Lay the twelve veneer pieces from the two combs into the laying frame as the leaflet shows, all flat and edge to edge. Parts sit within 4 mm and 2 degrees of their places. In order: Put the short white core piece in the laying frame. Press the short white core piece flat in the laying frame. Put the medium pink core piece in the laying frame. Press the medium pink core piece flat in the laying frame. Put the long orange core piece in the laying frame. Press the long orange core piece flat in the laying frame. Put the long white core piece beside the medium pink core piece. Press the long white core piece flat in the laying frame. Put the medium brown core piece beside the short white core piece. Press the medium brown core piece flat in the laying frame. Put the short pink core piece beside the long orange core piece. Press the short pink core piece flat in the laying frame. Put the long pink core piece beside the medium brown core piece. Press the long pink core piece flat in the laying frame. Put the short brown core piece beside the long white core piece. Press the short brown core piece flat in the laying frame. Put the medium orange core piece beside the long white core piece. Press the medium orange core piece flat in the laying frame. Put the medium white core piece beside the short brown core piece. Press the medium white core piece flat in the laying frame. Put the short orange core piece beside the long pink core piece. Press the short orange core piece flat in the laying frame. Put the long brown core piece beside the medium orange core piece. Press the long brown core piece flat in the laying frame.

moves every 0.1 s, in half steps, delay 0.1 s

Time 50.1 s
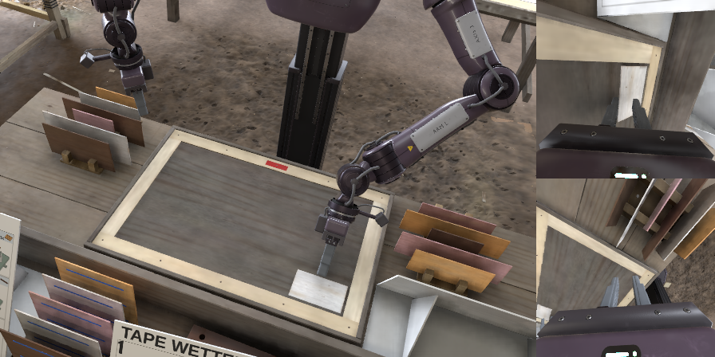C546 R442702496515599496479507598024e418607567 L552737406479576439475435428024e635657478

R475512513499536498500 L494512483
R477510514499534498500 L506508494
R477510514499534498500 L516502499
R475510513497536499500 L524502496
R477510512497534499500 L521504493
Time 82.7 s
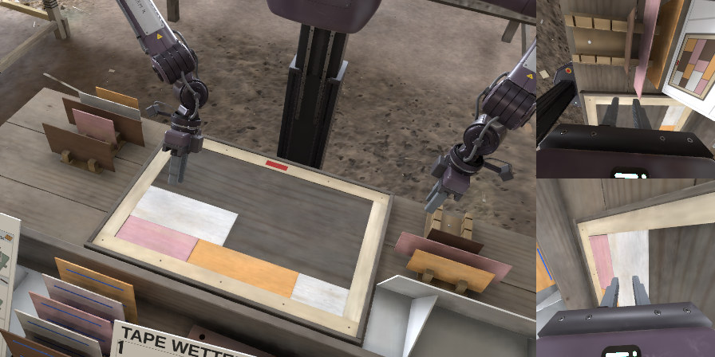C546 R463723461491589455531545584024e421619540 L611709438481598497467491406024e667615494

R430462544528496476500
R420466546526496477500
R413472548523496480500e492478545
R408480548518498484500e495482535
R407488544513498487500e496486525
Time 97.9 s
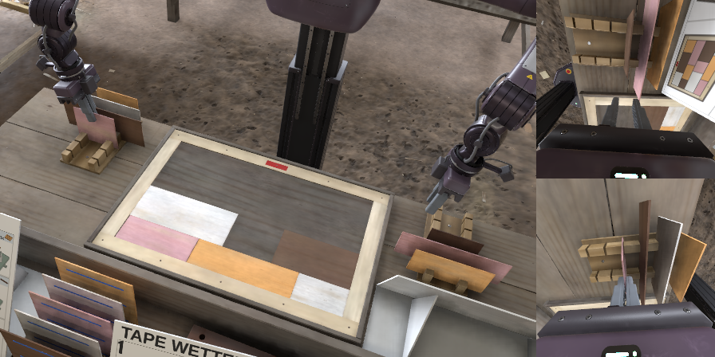C546 R409720507524597491533500594002e418613572 L613710435484599498467492406024e666617492

R566458478 L552530442504498480500
R585474470 L549540446503498482500e466534455
R596490466 L543548458501500485500
R601496466 L531550473
R599496469e495496466 L520550489499500496500
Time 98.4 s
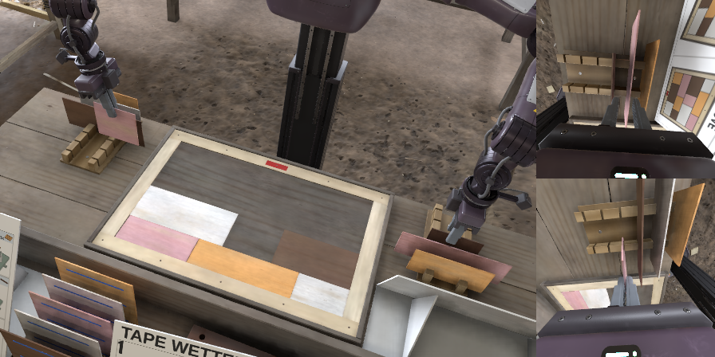C546 R427713500524597492533500594002e418612573 L624719422498600500467500406024e660625483

R597496468497500499500e495492460 L514542497
R595496462 L508532499
R590498453492500503500 L504516501
R587502444489500504500
R581504435485500505500 L501500502
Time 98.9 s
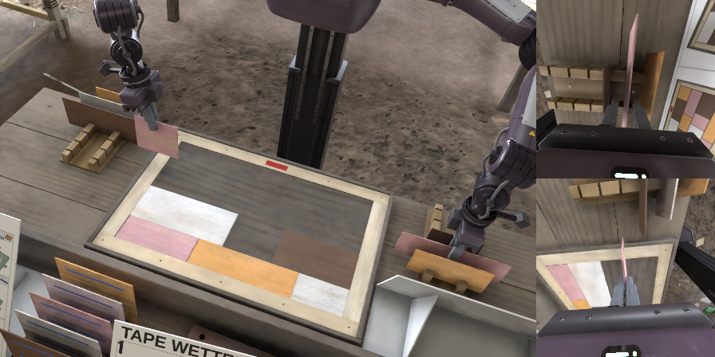C546 R456712488523597488533504594002e418612557 L628729420500600500467500406024e657629481

R576502430481500506500
R576502430479500505500e514504423
R576502430479500505500
R575502428481500506500
R576504430481500506500
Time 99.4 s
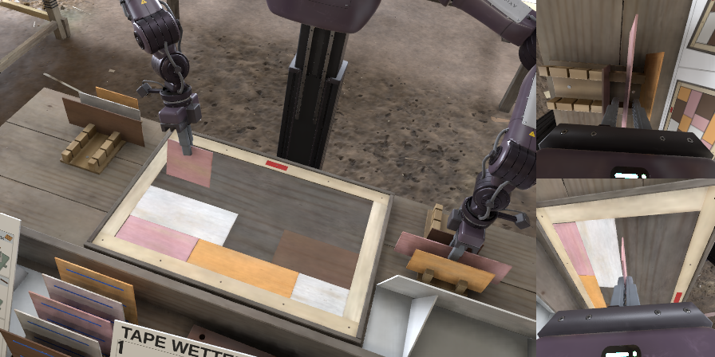C546 R477713468518594471533522592002e422614536 L628729420500600500467500406024e657629481

R573502429479500507500
R573502429479500507500e544516418
R574502431481500506500
R575502433481500506500
R568502437485500505500
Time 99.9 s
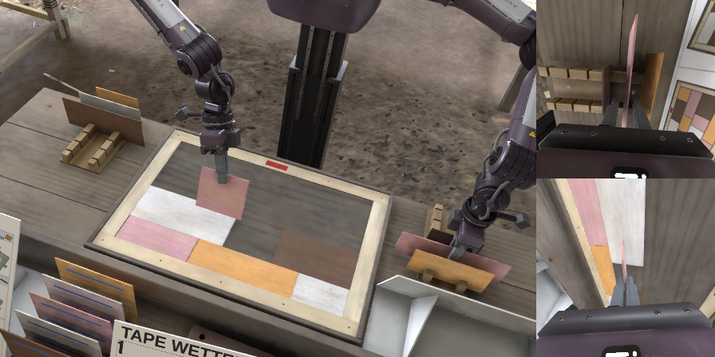C546 R499715448512588455531540586002e435620515 L628729420500600500467500406024e657629481

R559500444487500504500
R548506454489500504500e552514453
R538514462492500503500
R521524476496500501500
R509530489
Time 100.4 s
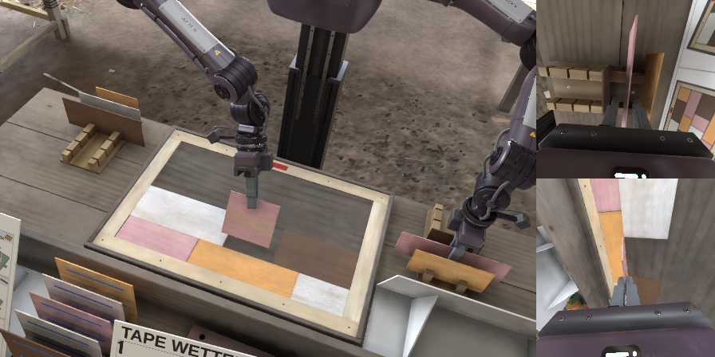C546 R514717434509584447529549582002e447625503 L628729420500600500467500406024e657629481

R499530496
R497526499
R498514501
R499504503
R499500503
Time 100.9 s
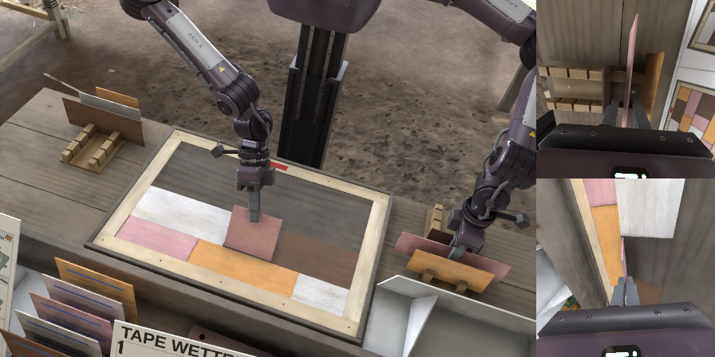C546 R514724432509584446529550582002e449628503 L628729420500600500467500406024e657629481

hold
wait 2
R497498503
R495498504
hold
hold
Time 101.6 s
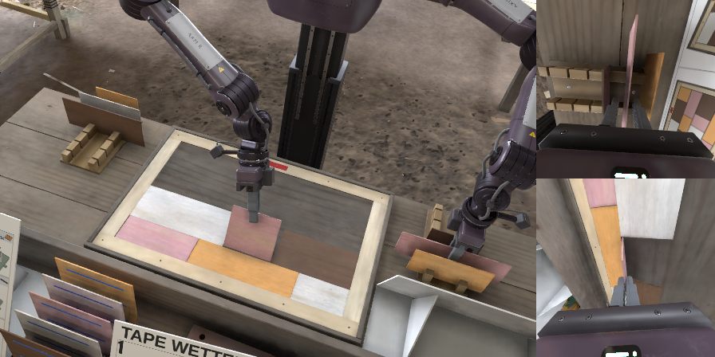C546 R513724432508584446529550582002e449628503 L628729420500600500467500406024e657629481

hold
R499498503498500501522 L499498503499500498476
hold
L499496503500500500500
hold
hold
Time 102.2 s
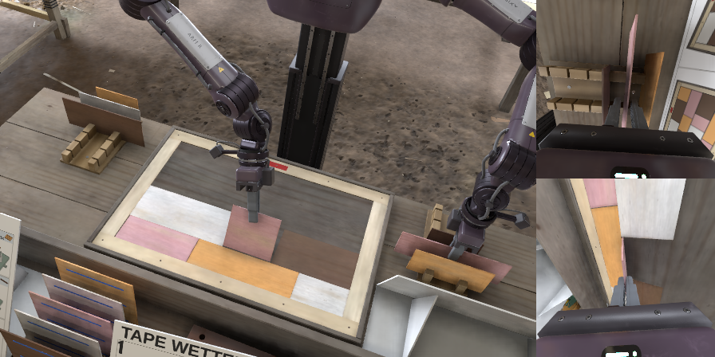C546 R513724432508584446529550582012e449628503 L628729420500600500467500406003e657629481

hold
hold
hold
R501502508
R506508517496500501500
R508512525491500503500
